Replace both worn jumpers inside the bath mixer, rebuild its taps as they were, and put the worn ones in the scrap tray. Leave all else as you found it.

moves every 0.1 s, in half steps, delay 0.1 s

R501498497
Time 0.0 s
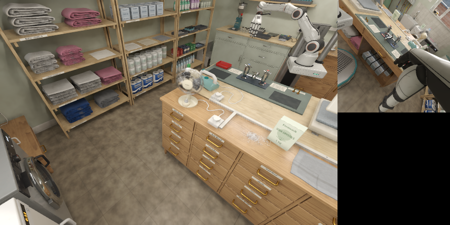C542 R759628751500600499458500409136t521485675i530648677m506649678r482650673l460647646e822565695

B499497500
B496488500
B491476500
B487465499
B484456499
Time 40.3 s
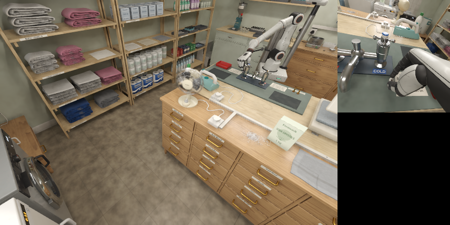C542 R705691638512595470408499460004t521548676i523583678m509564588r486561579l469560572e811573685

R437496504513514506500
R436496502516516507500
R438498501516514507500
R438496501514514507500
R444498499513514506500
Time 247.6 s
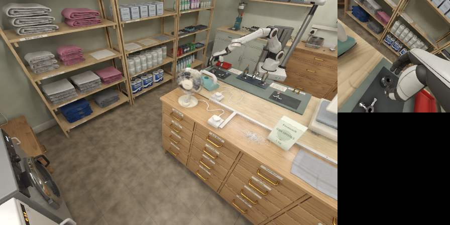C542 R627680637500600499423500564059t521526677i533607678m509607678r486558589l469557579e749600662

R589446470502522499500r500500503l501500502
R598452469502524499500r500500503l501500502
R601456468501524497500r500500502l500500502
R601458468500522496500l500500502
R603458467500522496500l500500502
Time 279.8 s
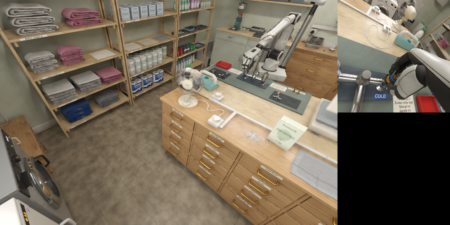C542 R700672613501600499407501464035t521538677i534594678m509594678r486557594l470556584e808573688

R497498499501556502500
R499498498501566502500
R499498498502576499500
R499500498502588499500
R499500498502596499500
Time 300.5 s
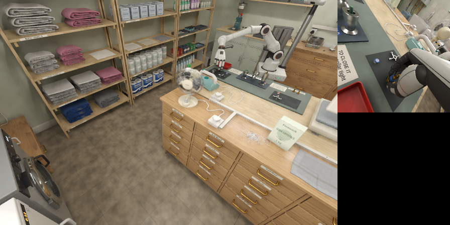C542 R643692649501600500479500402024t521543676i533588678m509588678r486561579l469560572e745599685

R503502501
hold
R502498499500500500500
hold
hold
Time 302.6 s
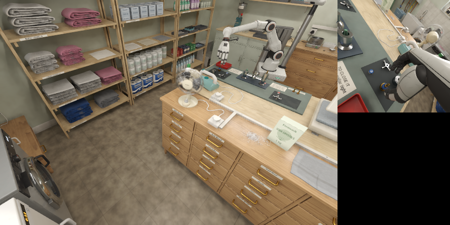C542 R648670646500600500469500405068t521522677i534611678m509611678r486556591l469557582e754591685

R581472439500520500500r500501502l501499501
R585478438500520500500r500501502l501499501
R585482438500520500500l501499501
R586484435500520500500
R586484435500520500500
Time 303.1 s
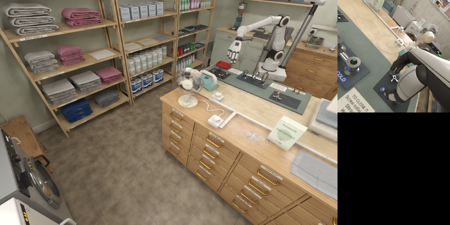C542 R669664629500600500451500413068t521522677i534611678m509611678r486557594l470556584e778578682

R585484438500520500500
R583482438499520498500
R583482438497520499500
R583484438497520499500
R583484438500520500500
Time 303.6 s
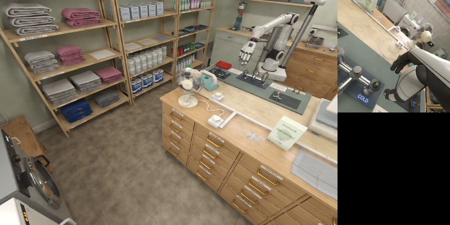C542 R692659611500600500435500424068t521522677i534611678m509611678r486557594l470556584e800574684

R582484437500520500500
R584484436499520498500
R583486438498520496500
R582490437499520498500
R579494440499520498500
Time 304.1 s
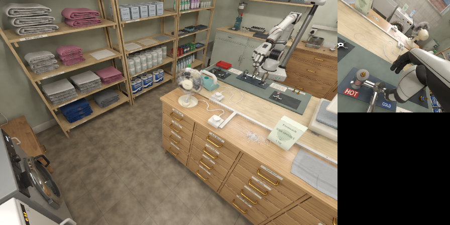C542 R715656594500600501421500439068t521522677i534611678m509611678r486557594l470556584e810573690

R570496448497520499500
R556498456497520499500
R539500469499516498500
R528500478501510497500
hold
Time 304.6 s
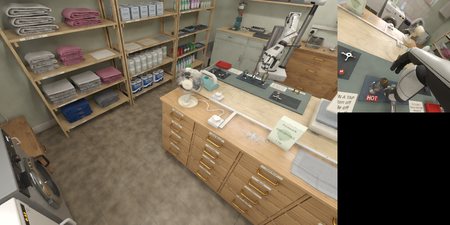C542 R731655581499600500412499453068t521522677i534611678m509611678r486557594l470556584e809573690

R504500498499500498500
hold
hold
hold
hold
R498500501
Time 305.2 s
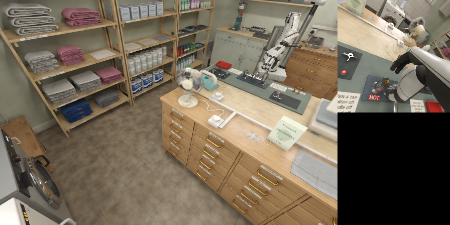C542 R732655581500600500411500454068t521522677i534611678m509611678r486557594l470556584e809573690

hold
hold
hold
R499510503t500505500i500495500m500495500
R498522501
R498536501t500505500i500495500m500495500
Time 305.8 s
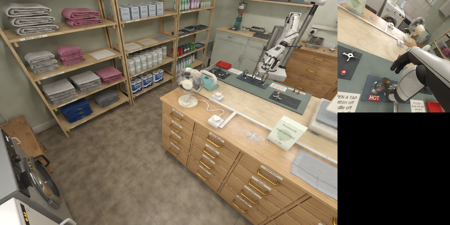C542 R731656581500600500411500454067t521522677i534610678m509610678r486557594l470556584e808573689

R500544500t500505500i500495500m500495500
R500546500t500504500i500495500m500495500
R501544502t500504500i500495500m500495500
R501534502t500504500i500495500m500495500
R501524502t500505500i500495500m500495500
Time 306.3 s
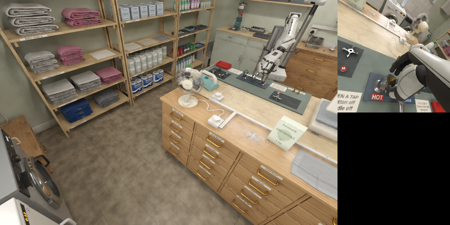C542 R731668580500600500411500454050t521530677i534601678m509602678r486557594l470556584e807573687

Rt500505500i500495500m500495500
R499502503t500505500i500495500m500495500
Rt500500499i500495500m500495500
Rt500503499i500499500m500499500
Rt500509498i499498499m500498499r500500497l500500498
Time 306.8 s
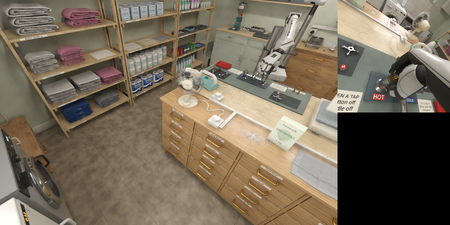C542 R731671581500600500411500454040t522533677i534595678m509595678r486557594l470556584e807573686

Rt501515497i499497498m500497498r500500496l500500496
Ri499495499m500495498r500500496l501500496
Rt501513498i499494499r500500496l501501496
R500496500r500500496l501501496
R500484500r499500496
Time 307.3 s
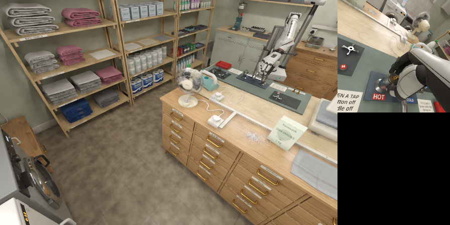C542 R731671581500600500411500454038t522536676i533595678m509595678r486557589l470556580e807573686

R501470502r499501496l500501497
R501458502r500501496l500501497
R501450502
R501448502m500494498r500501497l500501497
R500448500500502500500
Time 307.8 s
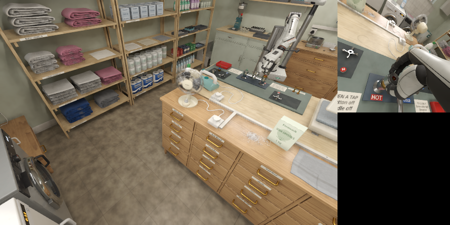C542 R731663581500600500411500454038t522536677i533595678m509596678r486557583l470558575e808573688

R499448498r499502498l500501498
R501448493500504500500
R511468474500506500500
R519490451500506500500r500502499
R527516429502506499500
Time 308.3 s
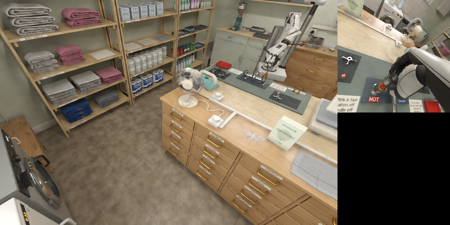C542 R732650578500600500410500457038t522536677i533595678m509596678r486559580l469559573e808573688

R531532416502508499500
R535542410500508500500
R536544408497506499500
R536544408497506499500
R536544408497506499500
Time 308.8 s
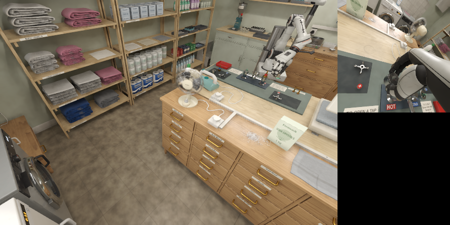C542 R740659555500600501407500463038t522536677i533595678m509596678r486561580l469559572e801575669

R535544410498506501500
R537544410498508501500
R536544408497508499500
R535544410497506499500
R533548411498506501500
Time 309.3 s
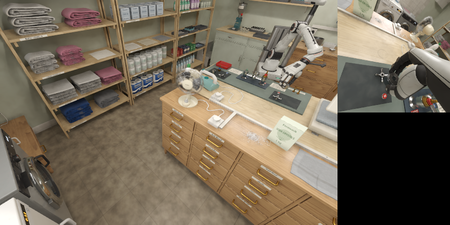C542 R750672529500600501404500470038t522536677i533595678m509596678r486561580l469559572e799586643

R533552416498508501500
R525554434497506499500
R518552454496506500500
R508540477496508500500
R501528493498506501500
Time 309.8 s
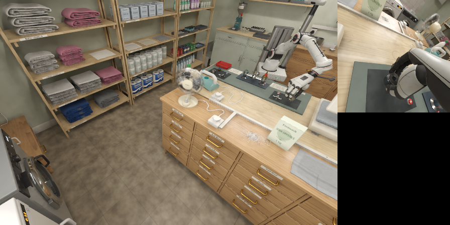C542 R758687508500600501403500477038t522536677i533595678m509596678r486561580l469559572e801602622

R498520501498504501500
R499516503
R499508503
R497502503499502498500
hold
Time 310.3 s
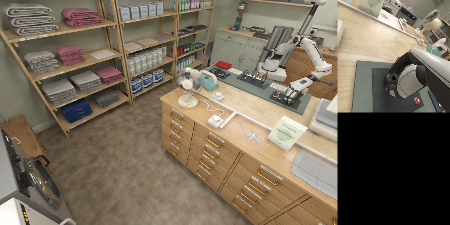C542 R759693507500600500402500481038t522536677i533595678m509595678r486561580l469559572e801605619

R499498503500500500500
hold
Rt500508499i500496499m500496499
Rt500502500i500499500m500499500
R499496503t500499500i500501500m500501500
